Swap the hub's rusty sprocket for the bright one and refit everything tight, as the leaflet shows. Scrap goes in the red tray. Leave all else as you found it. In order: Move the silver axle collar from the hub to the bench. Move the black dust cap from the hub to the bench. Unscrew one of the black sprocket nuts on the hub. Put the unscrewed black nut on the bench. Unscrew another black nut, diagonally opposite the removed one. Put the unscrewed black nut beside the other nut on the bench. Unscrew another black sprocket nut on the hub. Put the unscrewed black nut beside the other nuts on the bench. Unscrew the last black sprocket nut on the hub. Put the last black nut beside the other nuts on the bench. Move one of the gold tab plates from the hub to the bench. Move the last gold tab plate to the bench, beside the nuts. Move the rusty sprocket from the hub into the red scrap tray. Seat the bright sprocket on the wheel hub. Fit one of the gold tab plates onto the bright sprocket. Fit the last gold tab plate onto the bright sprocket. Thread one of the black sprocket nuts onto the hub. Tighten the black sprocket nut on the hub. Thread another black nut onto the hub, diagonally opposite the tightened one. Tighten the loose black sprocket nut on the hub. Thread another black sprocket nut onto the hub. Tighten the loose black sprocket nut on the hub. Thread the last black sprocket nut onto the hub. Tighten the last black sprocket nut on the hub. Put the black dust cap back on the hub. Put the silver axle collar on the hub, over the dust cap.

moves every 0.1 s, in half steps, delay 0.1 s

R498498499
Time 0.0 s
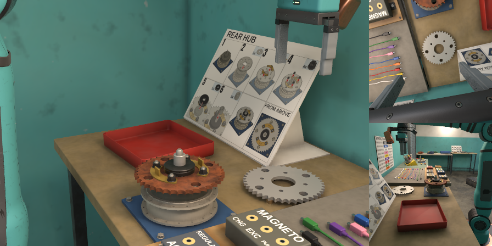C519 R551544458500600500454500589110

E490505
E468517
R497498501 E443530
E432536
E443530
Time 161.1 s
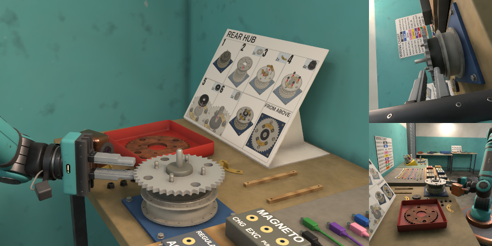C519 R471588446599509489491600500016

R480460501510500576500
R484458503510498579500
R483458512509496580500
R482460520509492577500
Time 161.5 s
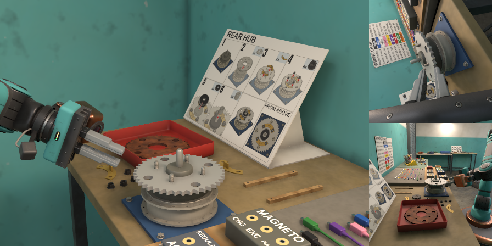C519 R468582447586550490451587505016

R479464536507486576500
R476470554504480574500
R473480580501470570500
R472490601498460566500
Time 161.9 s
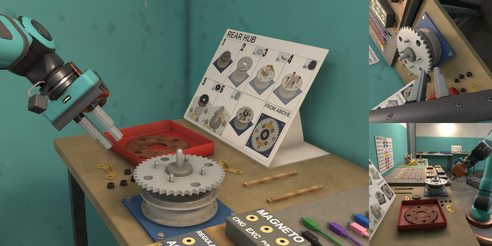C519 R464577453558582498418558501016

R471498618495454562500
R469508628492448560500
R470534631488448557500
R472564623484450554500
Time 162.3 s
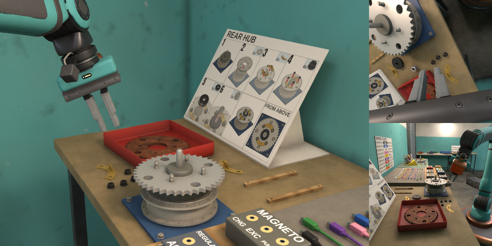C519 R459577473525597505406525476016

R477600593486460542500
R484620560489472528500
R490610528
R494582508
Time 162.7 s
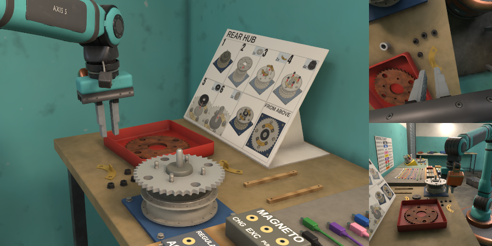C519 R456593488502600501411502455016

R497546501
hold
R499504497500500500500
hold
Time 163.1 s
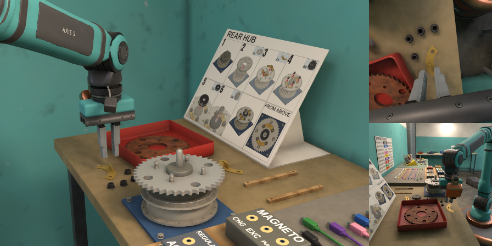C519 R456601489500600500411500454016

hold
R499514497
R501530498
R501542498
R501542498
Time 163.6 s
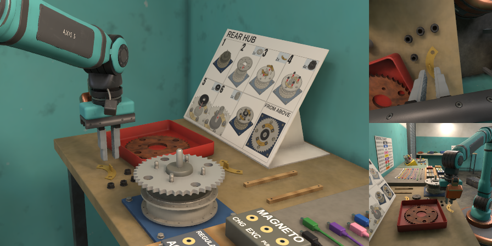C519 R456604489500600500411500454016

R499528497
hold
hold
hold
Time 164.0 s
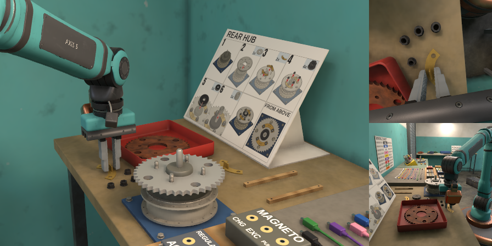C519 R456609489500600500411500454016

R498498499500500500484
hold
hold
hold
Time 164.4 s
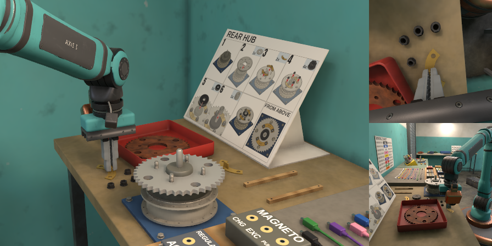C519 R456609489500600500411500454002

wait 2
R499478497
R499452497
R502406496
R506370492
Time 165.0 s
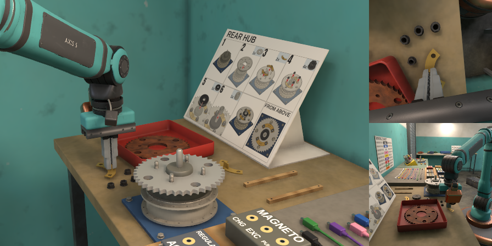C519 R456605489500600500411500454002

R525348477
R547350457
R581378432
R606412409
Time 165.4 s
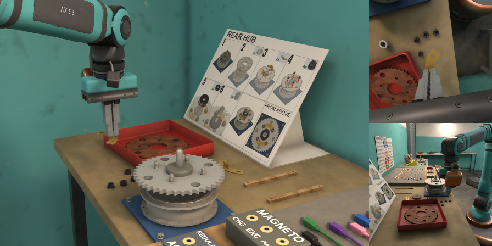C519 R461582485500600500411500454002

R625450394
R632476386
R635490383
R634500385
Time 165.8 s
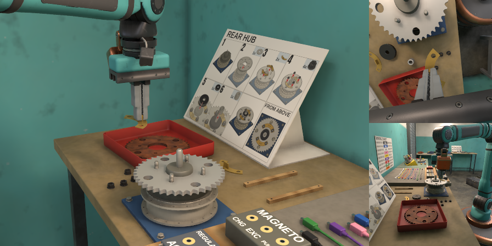C519 R481573469499600500411500454002

R629518391498500499500
R616536403
R582552430
R546554459
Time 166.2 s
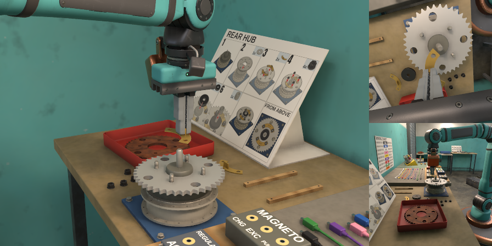C519 R501577452499600500411499454002

R515540483
R503522495
hold
hold
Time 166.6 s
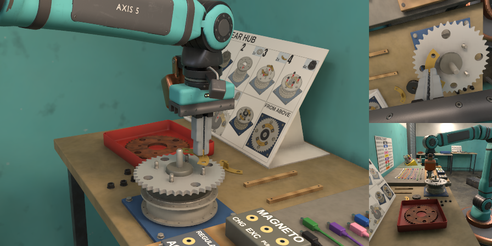C519 R505583449500600500411500454002

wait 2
R499500497
R499504497
R501508498
R501510498
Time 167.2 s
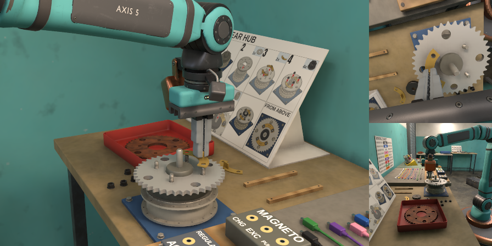C519 R505584448500600500411500454002

R500510500
R498510499
R498510499
R499510497
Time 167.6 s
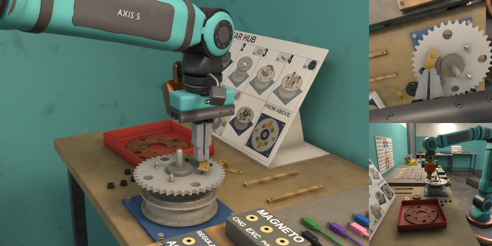C519 R505586449500600500411500454002

R499510497
R499510497
R498508499
hold
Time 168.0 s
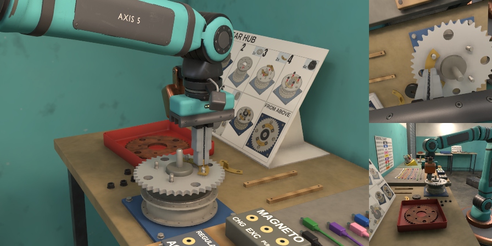C519 R505588449500600500411500454002

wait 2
R496502498
hold
R497502496
R499502497
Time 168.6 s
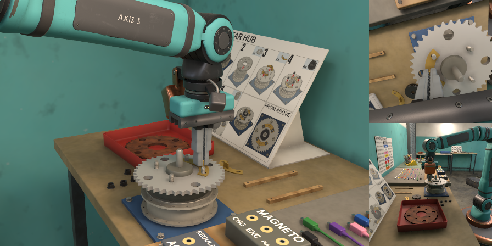C519 R505588448500600500411500454002

R501502498
hold
R500502500
hold
hold
hold
R498498499
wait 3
R499498497500500500511
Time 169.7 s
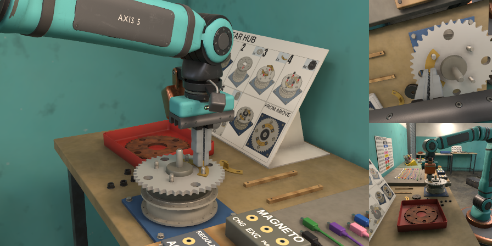C519 R505588449500600500411500454002

hold
hold
hold
R498490499
R500474500
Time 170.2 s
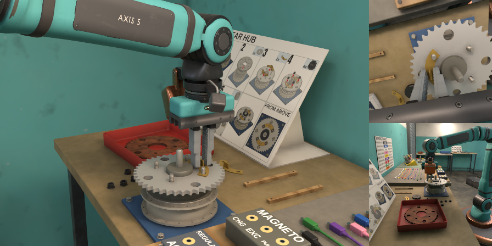C519 R505588448500600500411500454013

R505460516
R521454559
R538462604
R552478642
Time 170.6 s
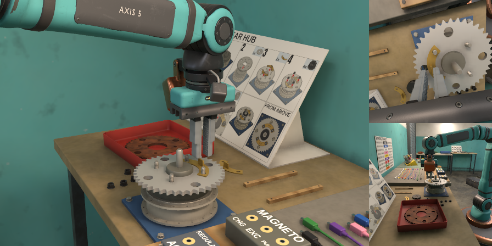C519 R507582453500600500411500454013

R557494658
R560512662
R555538650503500499500
R544580620
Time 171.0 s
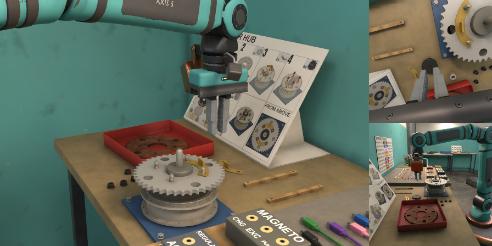C519 R517582479500600499411499454013

R529604583503500499503
R515602544
R507576517
R501540503
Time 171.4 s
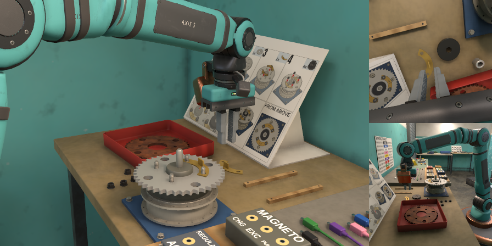C519 R522598493500600499411500454016

R499516497
hold
hold
hold
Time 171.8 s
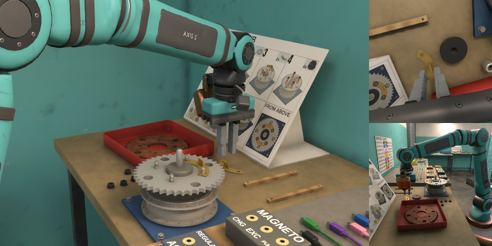C519 R522601493500600500411500454016

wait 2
R498514499
R498530499
R498542499
R500542500
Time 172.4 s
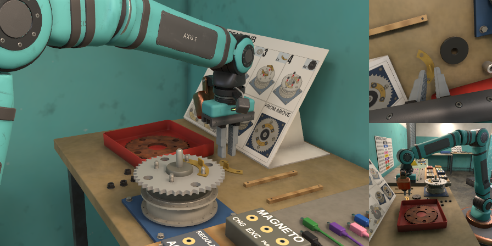C519 R522604493500600500411500454016

R499526497
R499512497
hold
R499498497
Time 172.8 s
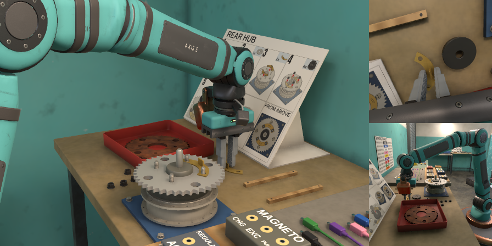C519 R522609493500600500411500454016

R499498497500500500484
hold
hold
hold
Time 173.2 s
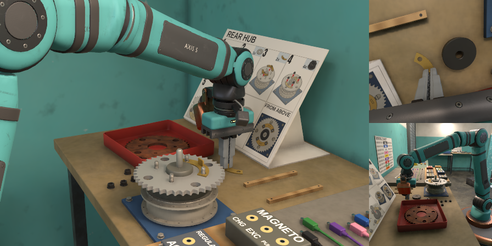C519 R522609493500600500411500454002

hold
hold
R500480500
R500458500
R499420497
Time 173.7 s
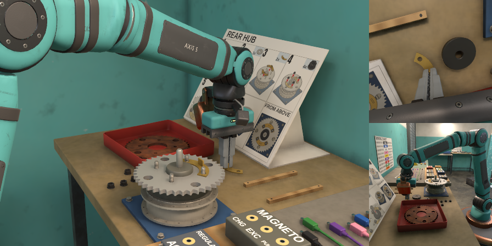C519 R522607494500600500411500454002

R497386494
R488362480
R477356463
R458372433
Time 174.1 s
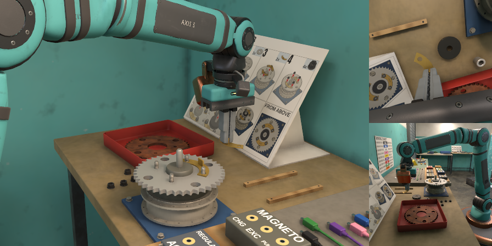C519 R521591492500600500411500454002

R440398408
R425432384
R415460372
R412482366
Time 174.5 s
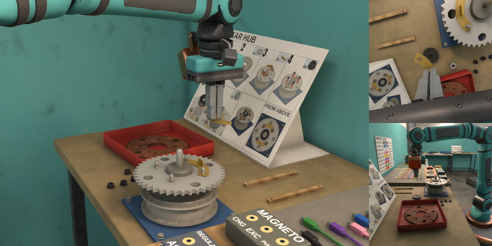C519 R509574475500600500411500454002

R411492363
R411498363
R412502366
R419520379
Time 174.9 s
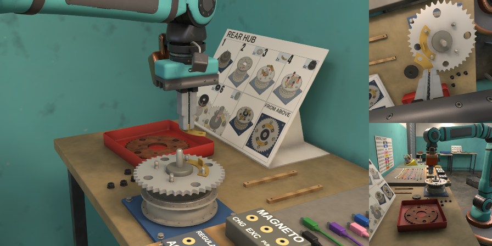C519 R495574452500600500411500454002

R431538394
R454552428
R474550459
R490534486
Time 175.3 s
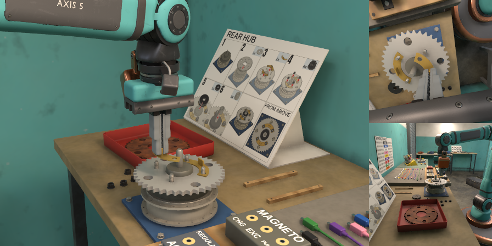C519 R486581439500600500411500454002

hold
hold
R498498499
hold
hold
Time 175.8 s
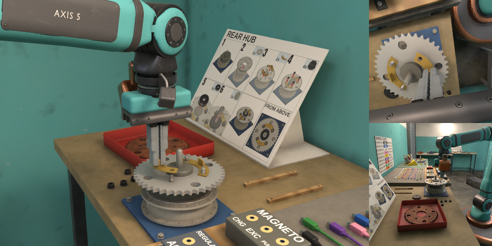C519 R485583438500600500411500454002

R498500499
R498504499
R498508499
R500510500
R500510500
R500510500
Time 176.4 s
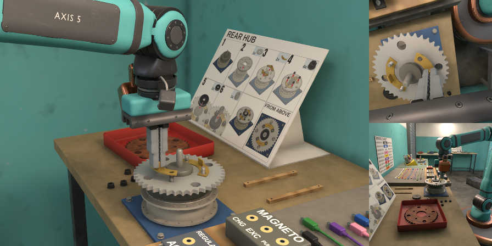C519 R485585438500600500411500454002

R498512499
R498512499
R498512499
R499510497
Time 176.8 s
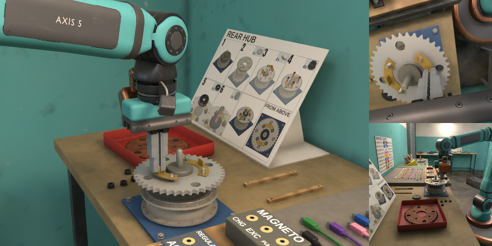C519 R485587438500600500411500454002

R499508497
hold
hold
R498502499
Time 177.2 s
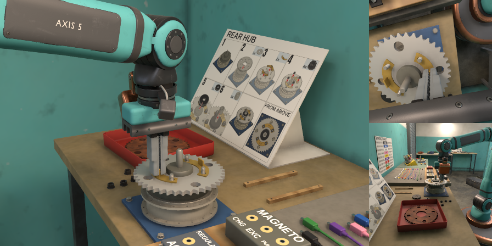C519 R485588438500600500411500454002

hold
hold
R499502497
hold
R501502498
hold
R500502500
hold
R498502499
hold
hold
R498498499
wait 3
R498498499500500500511
